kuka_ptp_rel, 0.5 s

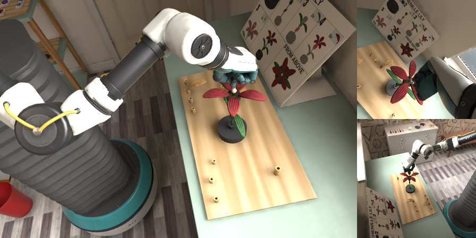R joints 18 50 91 45 -72 8, 502 -519 232, -1 -1 -100, 99 -12 0, 0, tips 21 44 80, 17 47 124, 6 43 74, -10 40 66, -22 39 60. Torso joints 448. Base. Camera 201 -842 712, 23 55 -80, 81 -57 -16

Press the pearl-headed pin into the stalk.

PTP_REL {A1 8.08, A2 0.37, A3 -11.31, A4 17.85, A5 -5.01, A6 -34.13}
